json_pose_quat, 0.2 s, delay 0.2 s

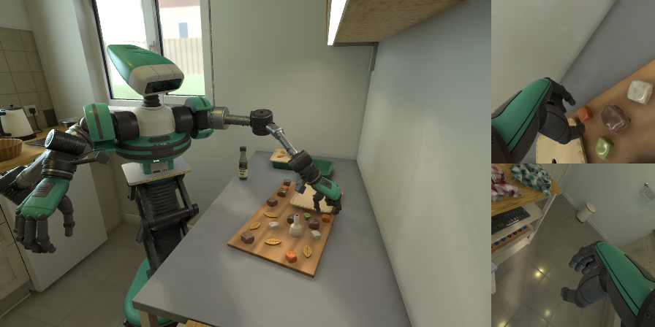R 520 -349 177, 0 -1 -100, 78 -63 0, 40, tips 15 19 124, 21 74 125, 4 74 126, -12 75 122, -27 77 109. L 652 418 58, -18 23 -96, -80 -60 1, 24, tips 15 -20 124, 15 -74 125, 6 -43 74, -10 -40 66, -22 -39 59. Base. Camera 1139 -245 540, -78 51 -36, 55 84 0
{"right": {"position": [0.520, -0.349, 0.177], "rotation": [0.003, 0.903, 0.430, 0.000], "gripper": 0.040, "thumb": [0.015, 0.019, 0.124], "index": [0.021, 0.074, 0.125], "middle": [0.004, 0.074, 0.126], "ring": [-0.012, 0.075, 0.122], "little": [-0.027, 0.077, 0.109]}, "left": {"position": [0.652, 0.418, 0.058], "rotation": [0.063, -0.883, 0.445, 0.135], "gripper": 0.024, "thumb": [0.015, -0.020, 0.124], "index": [0.015, -0.074, 0.125], "middle": [0.006, -0.043, 0.074], "ring": [-0.010, -0.040, 0.066], "little": [-0.022, -0.039, 0.059]}, "base": [0.000, 0.000, 0.000]}

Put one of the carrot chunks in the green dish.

{"right": {"index": [0.021, 0.074, 0.126], "ring": [-0.012, 0.075, 0.121], "little": [-0.028, 0.077, 0.109]}, "left": {"position": [0.653, 0.418, 0.033], "gripper": 0.015, "thumb": [0.015, -0.025, 0.124], "index": [0.015, -0.068, 0.125], "ring": [-0.010, -0.040, 0.065], "little": [-0.021, -0.039, 0.059]}, "base": [0.000, 0.000, -0.001]}
